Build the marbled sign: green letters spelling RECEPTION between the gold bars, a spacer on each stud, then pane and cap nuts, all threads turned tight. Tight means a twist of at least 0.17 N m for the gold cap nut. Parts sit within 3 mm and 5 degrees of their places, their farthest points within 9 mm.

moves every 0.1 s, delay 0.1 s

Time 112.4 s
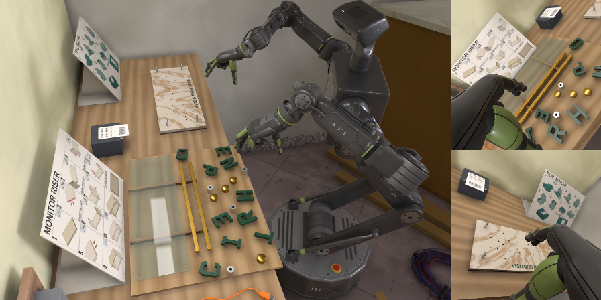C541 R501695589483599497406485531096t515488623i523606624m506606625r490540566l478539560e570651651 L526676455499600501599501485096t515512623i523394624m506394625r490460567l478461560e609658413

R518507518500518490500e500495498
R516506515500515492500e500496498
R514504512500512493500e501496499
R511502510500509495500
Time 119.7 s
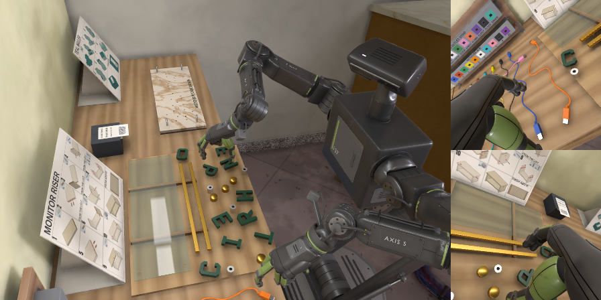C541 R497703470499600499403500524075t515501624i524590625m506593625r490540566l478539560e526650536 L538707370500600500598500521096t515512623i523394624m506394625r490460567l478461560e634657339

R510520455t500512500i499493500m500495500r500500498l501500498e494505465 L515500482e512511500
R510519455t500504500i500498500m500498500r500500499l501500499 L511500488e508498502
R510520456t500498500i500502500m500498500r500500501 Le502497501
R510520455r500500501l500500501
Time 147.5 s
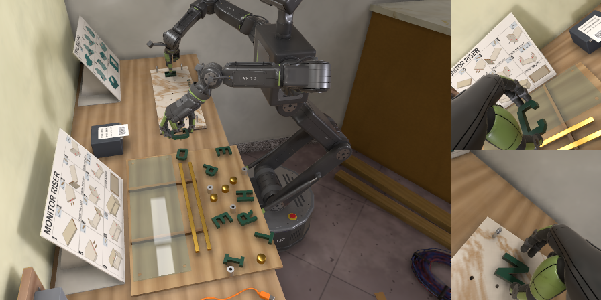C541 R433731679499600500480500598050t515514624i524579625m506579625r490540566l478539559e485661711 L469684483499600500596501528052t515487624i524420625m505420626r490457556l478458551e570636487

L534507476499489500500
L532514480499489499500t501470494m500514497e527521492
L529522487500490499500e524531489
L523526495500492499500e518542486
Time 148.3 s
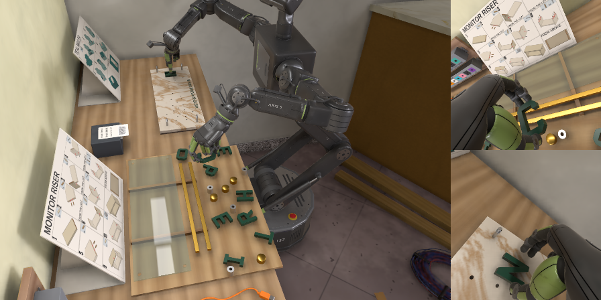C541 R433730679499600500480500598050t515514624i524579625m506579625r490540566l478539559e485661711 L487701476499600500587501549052t514487624i524420625m505420626r490457556l478458551e584667478

L499510512e494521496
L498511515e493516496
L496511518500502499500e492515498
L494510520500503500500
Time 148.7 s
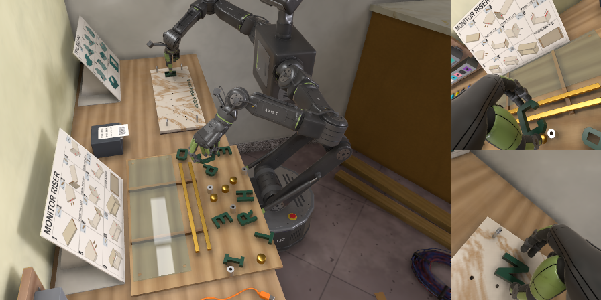C541 R433730679499600500480500598050t515514624i524579625m506579625r490540566l478539559e484661711 L485706482499600500588501548052t514487624i524420625m505420626r490457556l478458551e580675477

L493510522500503500500e488514497
L491507524500504500500
Re501499500 L490505526500505500500t503470493m500515496e484506498
L490504527500505500500e484498498
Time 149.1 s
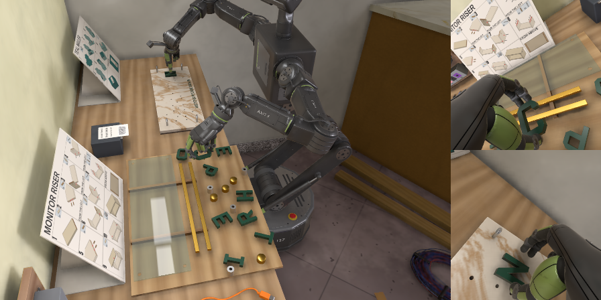C541 R433731679499600500480499598050t515514624i524579625m506579625r490540566l478539559e484660711 L482710491500600500590500543052t514487624i524420625m506420626r490457556l478458551e574681476

L489501529500506501500e482496498
Re500500499 L489500529500506501500e481498499
L491499526500506500500e481498499
L493496524500506500500e482498500
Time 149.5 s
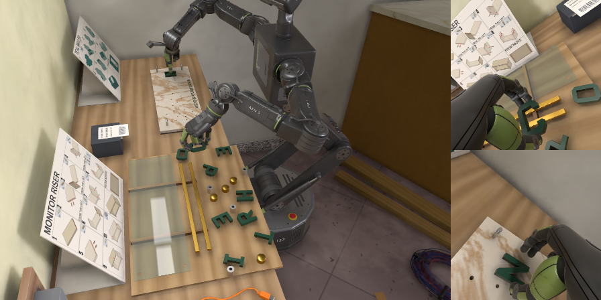C541 R433731679499600500480499598050t515514624i524579625m506579625r490540566l478539559e484660711 L477710503499600500594501534052t515487624i525420625m506420626r490457556l478458551e566680476

L494495522500505500500e484496500
Re500500500 L494495520501505500500e487493501
L495495517501504500500e488493501
Re500501500 L496495515500504500500e490494501
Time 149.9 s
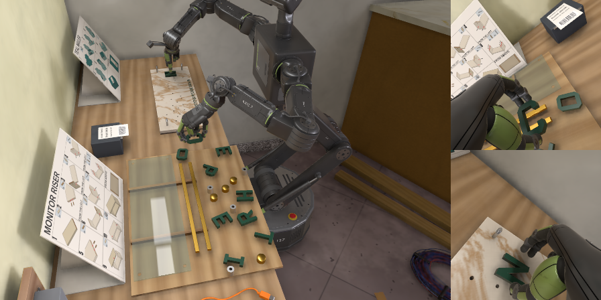C541 R433731679499600500480500598050t515514624i524579625m506579625r490540566l478539559e484660711 L474709512499600500596500528052t515487624i525420625m506420626r490457556l478458551e560678476

L497495513500503501500e493493501
L498495511500503501500e493493502
L499495509e494495501
L499496507500502500500e495495501
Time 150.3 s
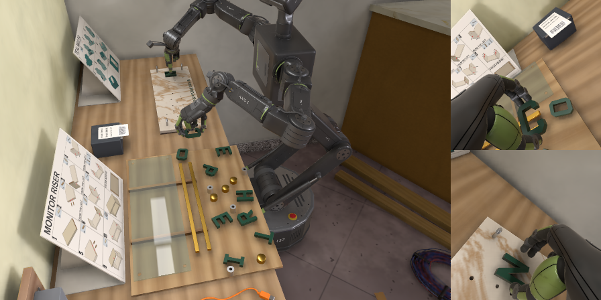C541 R433731679499600500480500598050t515514624i524579625m506579625r490540566l478539559e485660711 L472707517499600500597501523052t515487624i525420625m506420626r490457556l478458551e557675476

L499496505
L500497504500501500500t504470494i498516498
hold
hold
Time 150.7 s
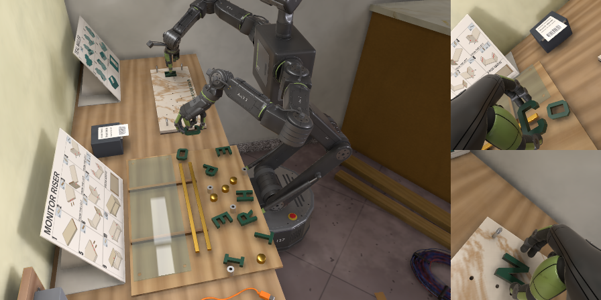C541 R433731679499600500480500598050t515514624i524579625m506579625r490540566l478539559e484660711 L472706519499600500598501522052t516487624i524420626m506420626r490457556l478458551e556674477

hold
R502496502 L499500507
R503492505 L497502516
R505486508 L493505530
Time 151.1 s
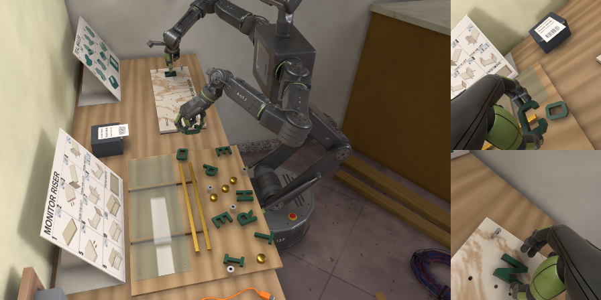C541 R434729680499600500480499598050t515514624i524579625m506579625r490540566l478539559e485660712 L471707522499600500598501522052t517487624i524420626m506420626r490457556l478458551e553674477

R507482511 L490507541t501470493i499516497e462494510
R508480513 L488508548
R508481512500500499500 L487508550
R506485509 L487509551
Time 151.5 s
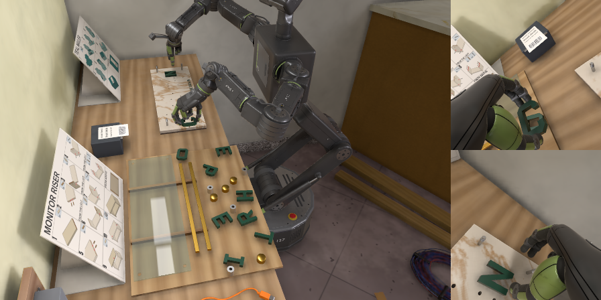C541 R437721685499600500480500598050t515514624i524579625m506579625r490540566l478539559e491659717 L466711542499600500598501522052t516487624i524420625m506420625r490457556l478458551e534672483

R503490505 L487510550
R502495502 L487510550
L487509550e455499537
L487509550e458499541
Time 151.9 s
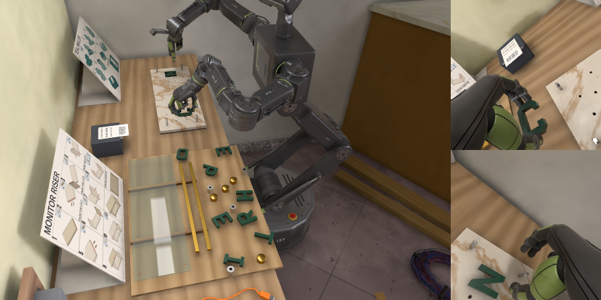C541 R438719686500600500480500598050t515514624i524579625m506579625r490540566l478539559e492658718 L460716565500600501598500522052t516487624i524420625m506420625r490457556l478458551e513672498

R501499500 L487509550e462502543
L488510550500499500500e466502544
L488509550
L487509550
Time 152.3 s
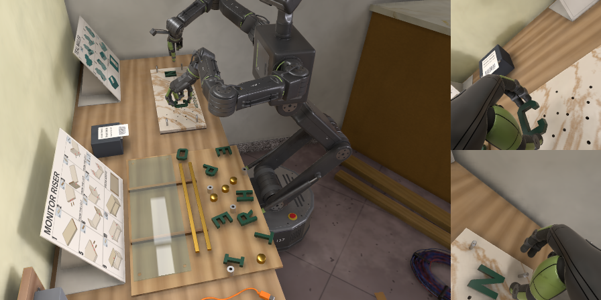C541 R438719686500600500480500598050t515514624i524579625m506579625r490540566l478539559e492658718 L454720588500600500597500523052t516487624i524420625m506420625r490457556l478458551e497673518

L487510548
L489512541
L493514531
L497518518e495508517
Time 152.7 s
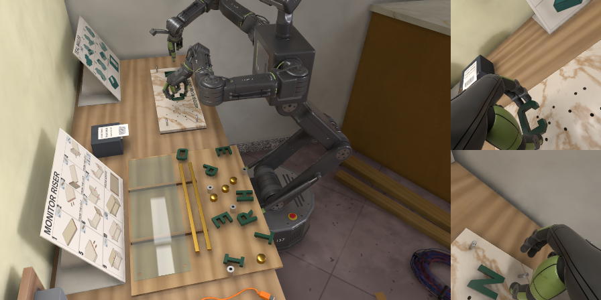C541 R437719686500600500480500598050t515514624i524579625m506579625r490540566l478539559e492658718 L449726606500600500597500523052t516487624i524420625m506420625r490457556l478458551e490677536

L499520506
L500516500t501470494
L501510499
hold
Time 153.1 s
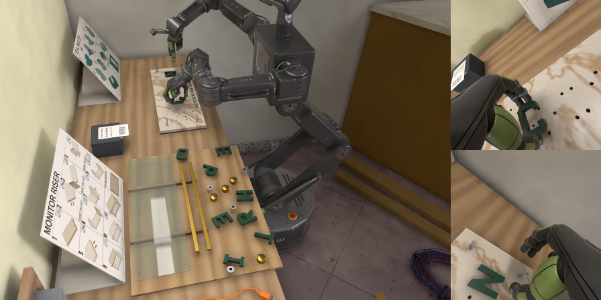C541 R438719686500600500480500598050t515514624i524579625m506579625r490540566l478539559e492658718 L449733608500600500597500523052t515487624i524421625m506420625r490457556l478458551e490680538

hold
L502499500
hold
hold
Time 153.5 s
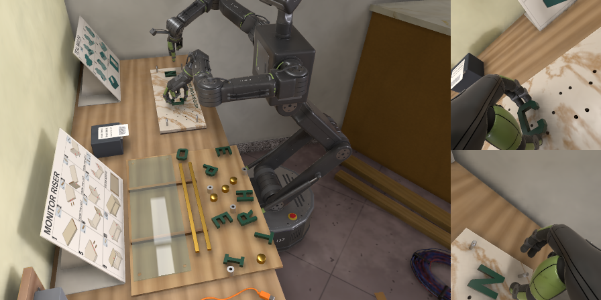C541 R438719686500600500480500598050t515514624i524579625m506579625r490540566l478539559e492658718 L449734608500600500597500523052t515488624i524421625m506420625r490457556l478458551e490680538

L501500499
L501501499501500500500
L501502499
L502503499501500500500
L502503500
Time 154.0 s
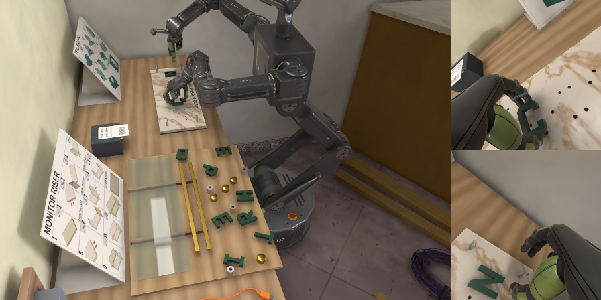C541 R438719686500600500480500598050t515514624i524579625m506579625r490540566l478539559e492658718 L449735608500600501597500523052t515488624i524421625m506420625r490457556l478458551e490681537

L501503500
L501503499
L501504499
L501504499
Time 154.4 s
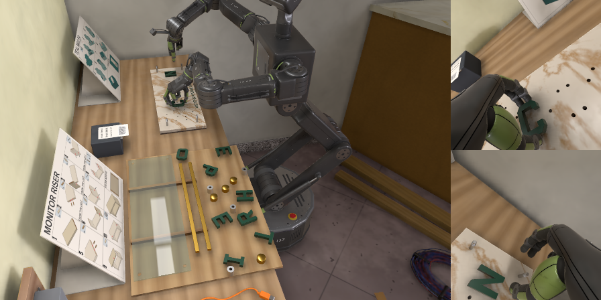C541 R438719686500600500480500598050t515514624i524579625m506579625r490540566l478539559e492658718 L449737608500600502597500523052t515488624i524421625m506420625r490457556l478458551e490683537

L502506499
L502508499
L502509499
L502508499
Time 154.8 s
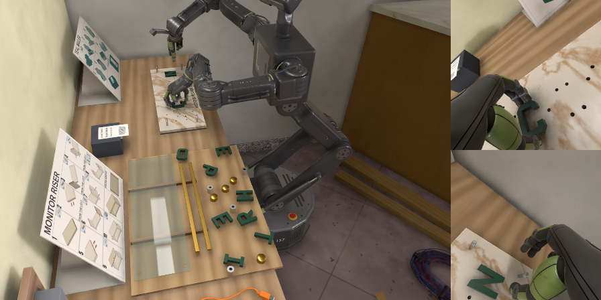C541 R438719686500600500480500598050t515514624i524579625m506579625r490540566l478539559e492658718 L449739608499600502597500523052t515488624i524421625m506421625r490457556l478458551e490684537

L502507499500500499500
hold
hold
L502504499t501484498i499507499m500507499
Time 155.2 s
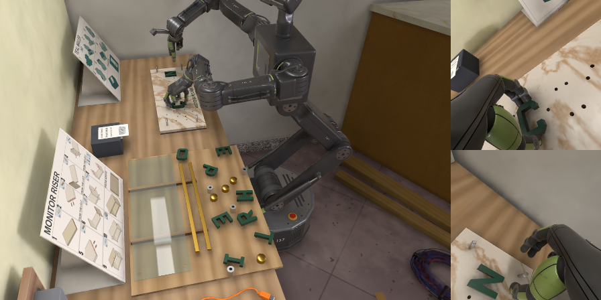C541 R438719686500600500480500598050t515514624i524579625m506579625r490540566l478539559e492658718 L449739608500600502597500523052t514488624i524421625m506421625r490457556l478458551e490684537

L502500499t500499500i500500501m500500501
Lt500502500i500498500m500498500
Lt500504500i500496500m500496500
Lt500507500i500492500m500492500r500501502l500501501
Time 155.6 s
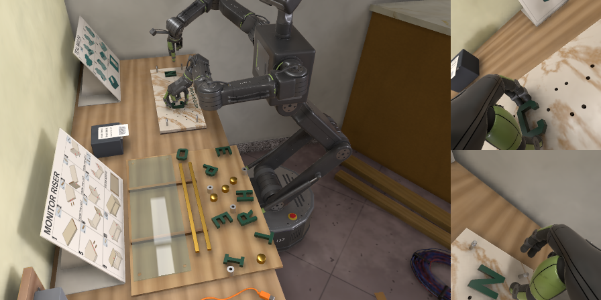C541 R437719686500600500480500598050t515514624i524579625m506579625r490540566l478539559e492658718 L449739608500600502597499523057t514491624i524418625m506418625r490457556l478458551e490684537

L502499499t500506500m500492500r500502506l501503503
L501497499t501502500i500497500m500492500r500501504l501502505
L500494499m500494500r500503504
L500488500t500498500m501500500r500501505l500500502
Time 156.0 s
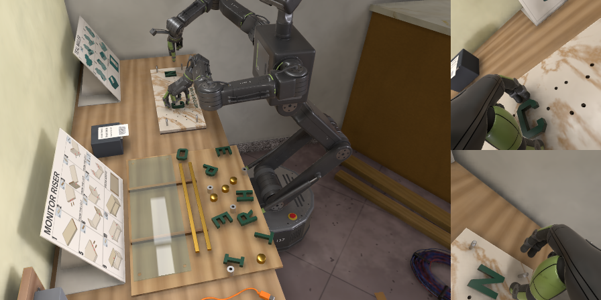C541 R438719686500600500480500598050t515514624i524579625m506579625r490540566l478539559e492658718 L449738608500600502597499523070t515495624i524412626m506409625r490459561l479461556e490684537

L501484500m500503500l500500502e499490502
L502484500t500499500r500499503e499488501
L502487499m500502500l500500502
L502492499r500500501
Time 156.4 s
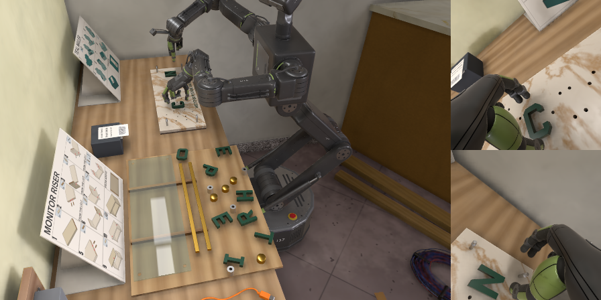C541 R438719686500600500480500598050t515514624i524579625m506579625r490540566l478539559e492659718 L449732608500600502597499523067t515494624i524413626m506412625r490460565l478461558e490680537

Ll500500502
hold
hold
hold
L501495499t500494500i500505500m500505500
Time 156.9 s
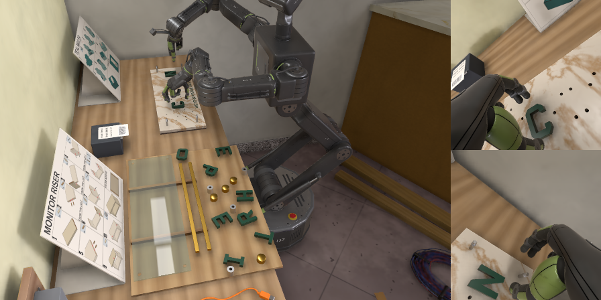C541 R437719686500600500480500598050t515514624i524579625m506579625r490540566l478539559e492659718 L449731608500600502597499523066t515494624i524413626m507412625r490460566l478461560e490679537

L501489498
L504485492500498500500t500495500i500505500m500505500
L507484483500496500500t500496500i499501500m500502500
L512487471500493500500t501488499i499505499m500506499r500499498l501500498
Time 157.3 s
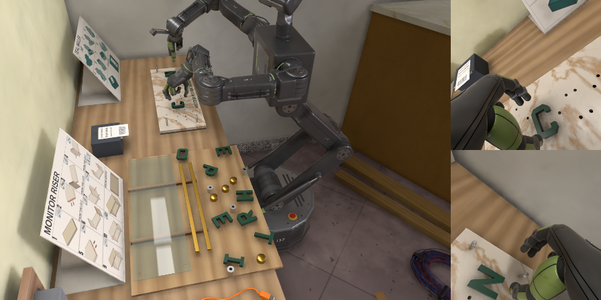C541 R438719686500600500480500598050t515514624i524579625m506579625r490540566l478539559e492659718 L450726605500600502597499525055t515488624i524418626m507418625r490460566l478461560e491677534

L516493460500490500500t500496500i500503500m500502500r499500500l501500500
L518498454500489500500t500503500i501500500m500500501r500500501e513498467
L519499452500488500500i500498500m500498500l500500501e516499465
L520499451500488500500m500499500e519501464
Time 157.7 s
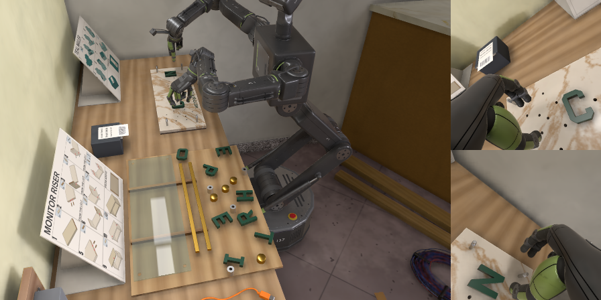C541 R437719686500600500480500598050t515514624i524579625m506579625r490540566l478539559e492658718 L457724586499600502591500541051t515486624i524419625m507419626r490460566l479461560e497676519

L520500451500488500500e522493465
L519499451500488500500e525486466
L520499452499488499500e526491468
L520499452499488499500e528498469
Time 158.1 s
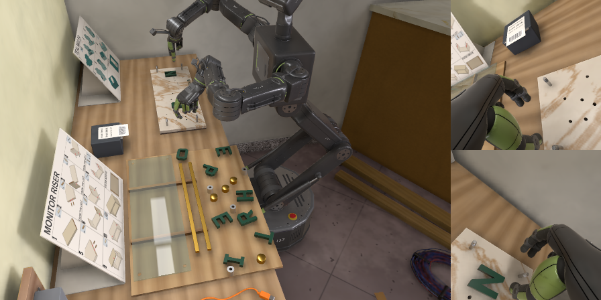C541 R438719686500600500480500598050t515514624i524579625m506579625r490540566l478539559e492659718 L465725564499600502582500557053t515487624i523419625m507419625r490460566l479461560e507673504

L519499452500489500500e533501467
L519500452500489500500e536501468
L519500451500488499500
L519499452500488499500
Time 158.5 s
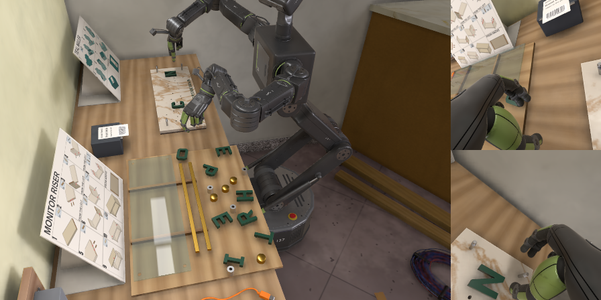C541 R438719686500600500480500598050t515514624i524579625m506579625r490540566l478539559e492659718 L473725543499600502571499571053t515487624i523419625m507419625r490460566l479461560e523673489

L519499452499488500500
L519500452499488500500
L519500453500488500500
L519499453500488500500
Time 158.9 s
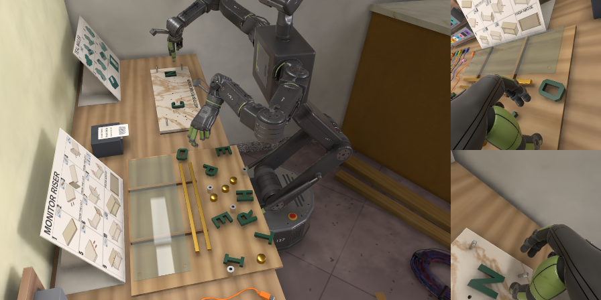C541 R438719686500600500480500598050t515514624i524579625m506579625r490540566l478539559e492659718 L481725521499600502557499582053t515487624i523419625m507419625r490460566l479461560e542676480

L519499453500488500500
L517502457500489500500
L515505462499491500500
L510509474499494500500
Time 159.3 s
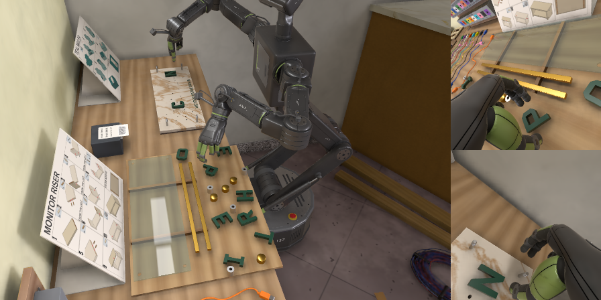C541 R438719686500600500480500598050t515514624i524579625m506579625r490540566l478539559e492659718 L488726502499600501543499590053t515487624i523419625m507419625r490460566l479461560e560678476

L506513487500496500500
L503512495
L501508499
L500504501
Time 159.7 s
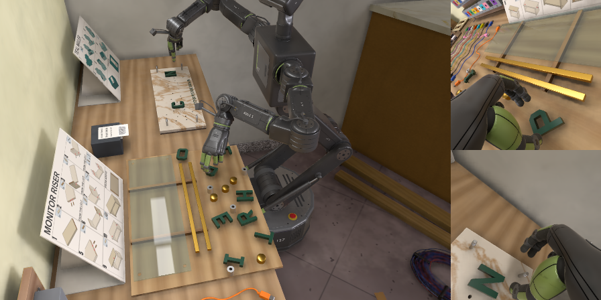C541 R438719686500600500480500598050t515514624i524579625m506579625r490540566l478539559e492659718 L489731498499600501540499592053t515487624i523419625m507419625r490460566l479461560e563679476

hold
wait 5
L501498501
hold
hold
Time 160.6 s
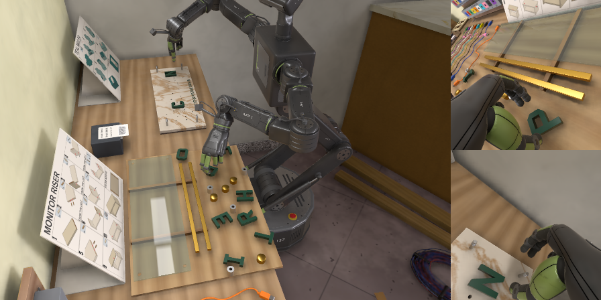C541 R438719686500600500480500598050t515514624i524579625m506579625r490540566l478539559e492659718 L489731498499600501540499592053t515487624i523419625m507419625r490460566l479461560e562679476

hold
L501502500
Re500500500 L501505501499500500500e498497500
L501508501
L501510501
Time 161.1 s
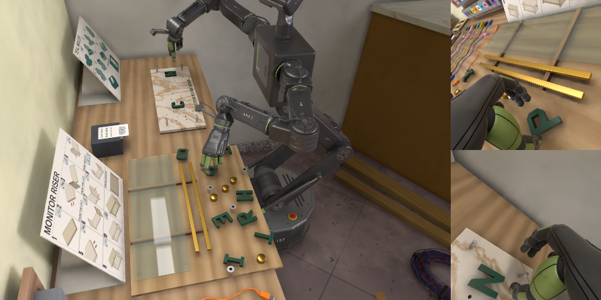C541 R438719686500600500480500598050t515514624i524579625m506579625r490540566l478539559e492659718 L489733498499600500540500592053t515487624i523419625m507419625r490460566l479461560e562679476

L501511501500500499500
L501509501
L501506500
L501503500
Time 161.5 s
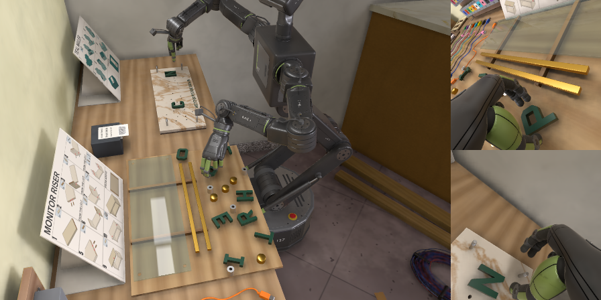C541 R438719686500600500480500598050t515514624i524579625m506579625r490540566l478539559e492659718 L490738499500600500540500592053t515487624i523419625m507419625r490460566l479461560e561680476

hold
hold
hold
Lt500495500i500505500m500505500
hold
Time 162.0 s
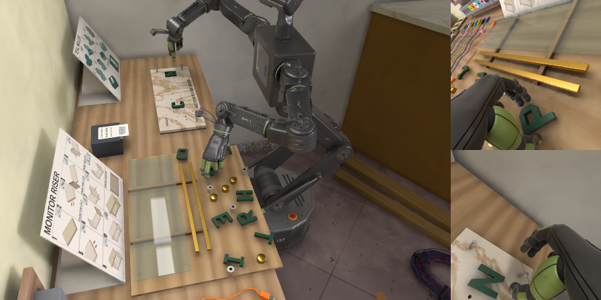C541 R438719686500600500480500598050t515514624i524579625m506579625r490540566l478539559e492659718 L490739499500600500540500592051t515486624i523420625m507420625r490460566l479461560e561680476

Lt500495500i500505500m500505500
Lt500496500i500504500m500505500
Lt500497500i500504500m500505500
Lt500497500i500504500m500505500
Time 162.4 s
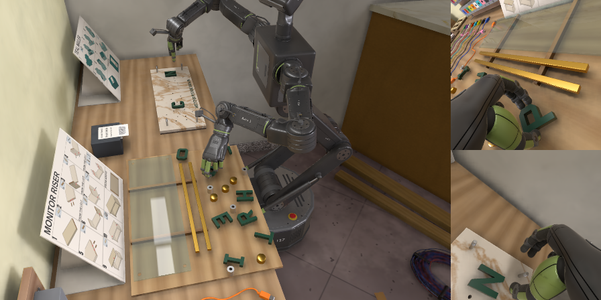C541 R438719686500600500480500598050t515514624i524579625m506579625r490540566l478539559e492659718 L490739499500600500540500592039t515481624i523427625m507427626r490460566l479461560e561680476

Lt500501500i500504500m500500499
Lt500499500i500499500m500501499
Lt500488498i500503499m500506498r500500498l500500499
Lt502476495i499509498m499511497r500500497l500500497
Lt502471492i499513497m499514496l501500497
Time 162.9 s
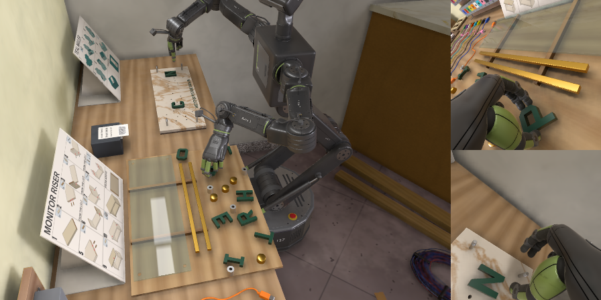C541 R438719686500600500480500598050t515514624i524579625m506579625r490540566l478539559e492659718 L490739499500600500540500592037t515480624i523428625m507428625r490460565l479461559e561680476

Lr500500497
Li499514497m500515495r500500497l501499497
hold
Lr500500497l500500498
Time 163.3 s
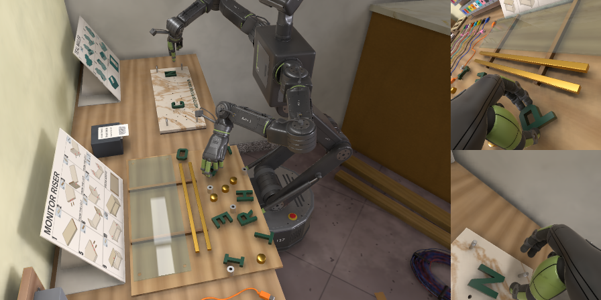C541 R438719686500600500480500598050t515514624i524579625m506579625r490540566l478539559e492659718 L490739499500600500540500592036t515479624i524428625m507428625r491460561l479460555e561680476

Lt502472492l500500498
Lr499499497l500500498
L501497500
L501492500
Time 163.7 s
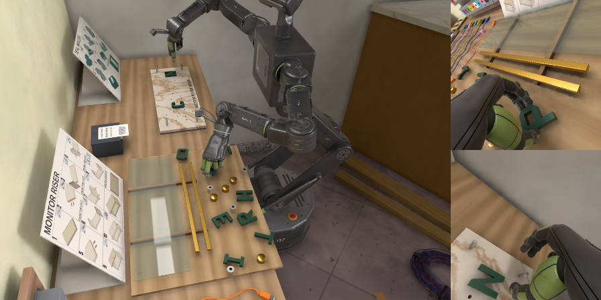C541 R438719686500600500480500598050t515514624i524579625m506579625r490540566l478539559e492659718 L490738499500600500540500592036t515479624i524429625m507429625r490459558l479460553e561680476

L501483500r500499498l500499499
L501474501
L499472506500503500500
L496476515500508500500r500498499l500499499
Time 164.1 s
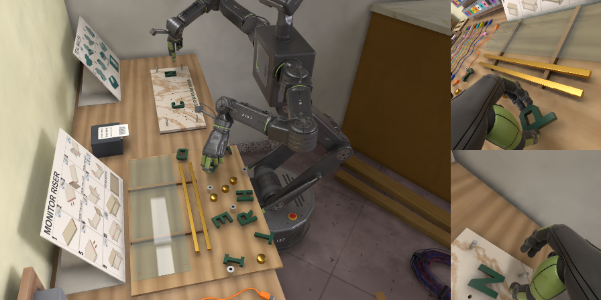C541 R438719686500600500480500598050t515514624i524579625m506579625r490540566l478539559e492659718 L490730499500600500540500592036t515479624i524429625m507429625r490458556l478459551e561678476

L491483526499515500500
L486491538499521500500
L483497547500525500500e474494503
L483499549501527500500
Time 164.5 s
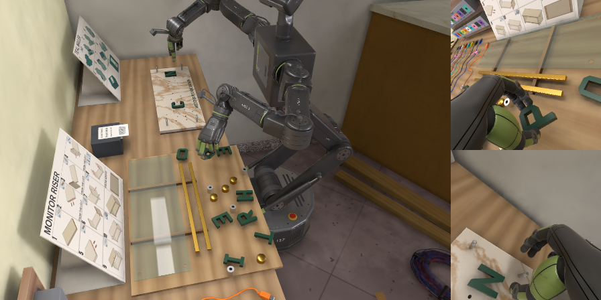C541 R438719686500600500480500598050t515514624i524579625m506579625r490540566l478539559e492659718 L485725512500600500562500579036t515479624i524429625m507429625r490457556l478458551e552676477

L483498549500527500500
L482499550500527500500
L482500550500527500500
R501499500 L483499550501527500500
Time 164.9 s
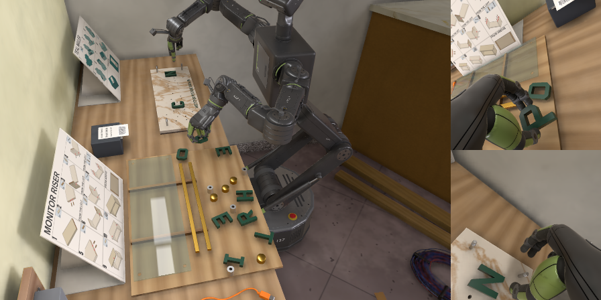C541 R438719686500600500480500598050t515514624i524579625m506579625r490540566l478539559e492659718 L477724535500600500588500547036t515479624i524429625m507429625r490457556l478458551e538675482

L483499549501527500500e470496513
L483499549501528500500e469496517
L482499549501528500500e469498519
L482500549501527500500e469500521
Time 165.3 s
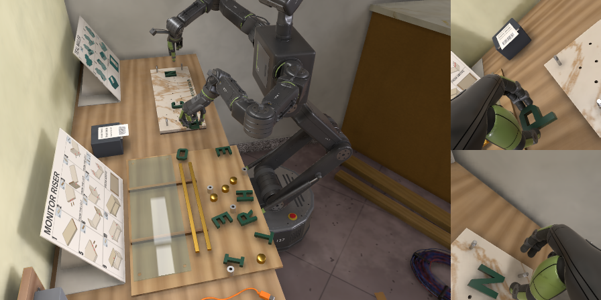C541 R438719686500600500480500598050t515514624i524579625m506579625r490540566l478539559e492659718 L469724557501600500600499507036t515479624i524429625m507429625r490457556l478458551e524673489

L482499549500527501500e469500523
L483499549501527501500e471501524
L482499549501527500500e472502525
L482499548501527500500t503472492m499515495e472502529
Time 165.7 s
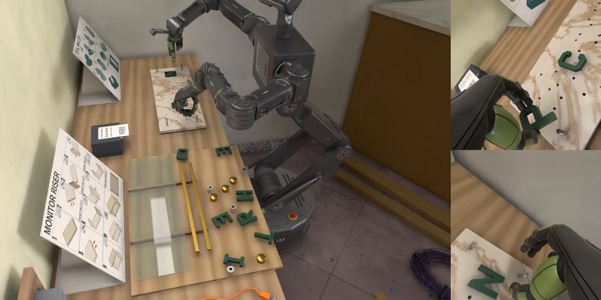C541 R438719686500600500480500598050t515514624i524579625m506579625r490540566l478539559e492659718 L461725579501600500594499466036t515479624i524429625m507429625r490457556l478458551e510674500

L482498548501527500500e473502531
L482499549501527500500e473504535
L482499549500527501500e474504539
L482499548500527501500e476508541
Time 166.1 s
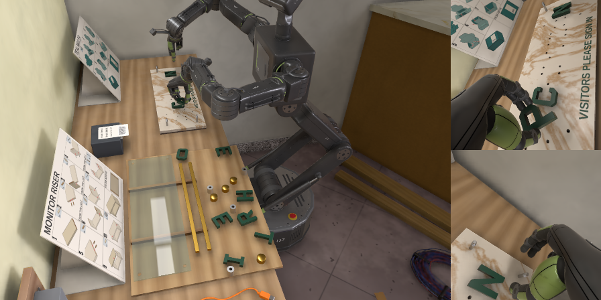C541 R438719686500600500480500598050t515514624i524579625m506579625r490540566l478539559e492659718 L453725601501600499572499431036t516479624i524429625m507429625r490457556l478458551e498674516

L482499548501527500500e478511545
L481498548501527500500e479512551
L484502543501525500500e483513552
L488506536501520501500
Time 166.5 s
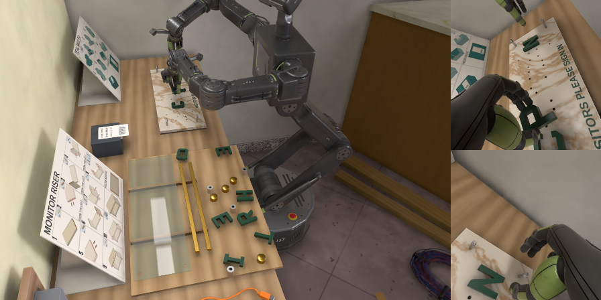C541 R437719686500600500480500598050t515514624i524579625m506579625r490540566l478539559e492659718 L445725623501600499539499408036t516479624i524429625m507429625r490457556l478458551e490679538

L492511523500513501500
L496516510500507501500
L499517501
L501513499
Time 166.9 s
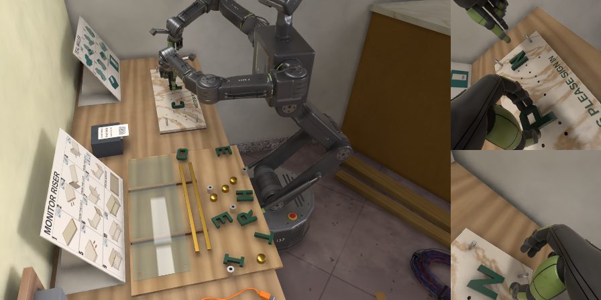C541 R438719686500600500480500598050t515514624i524579625m506579625r490540566l478539559e492659718 L442731632501600499522499403036t516479624i524429625m507429625r490457556l478458551e489685547

L501507499
hold
hold
hold
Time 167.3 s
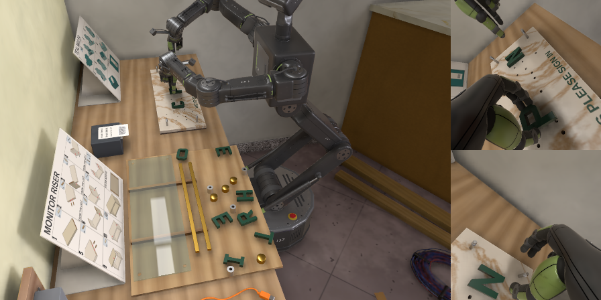C541 R438719686500600500480500598050t515514624i524579625m506579625r490540566l478539559e492659718 L442734632500600499523499403036t516479624i524429625m507429625r490457556l478458551e489686547

hold
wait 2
L502499498
hold
L501499498
